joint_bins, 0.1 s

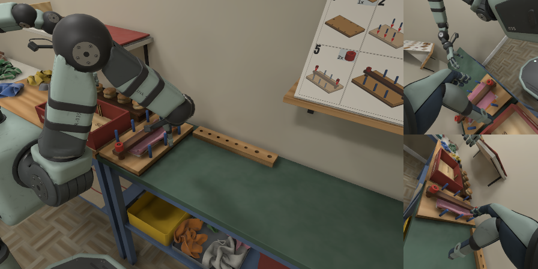R joints 170 11 -32 128 -48 -24 -61, 405 -225 201, 10 14 -98, 60 78 17, 81, tips 13 -10 103, 20 89 104, 5 90 106, -8 34 55. L joints 156 46 55 114 34 -55 -81, 367 107 295, -1 0 -100, 0 100 0, 81, tips 13 10 103, 17 -88 105, 3 -89 106, -10 -90 102. Torso joints 623. Base. Camera -122 -691 694, 69 44 -58, 55 -84 2

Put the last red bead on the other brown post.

126 126 122 128 122 129 127 255 128 128 128 128 128 128 128 128 128 128 128 128 128 128 128 128 128 128 128 255 128 128 128 128 128 128 128 128 128 128 128 128 128 128 128 128
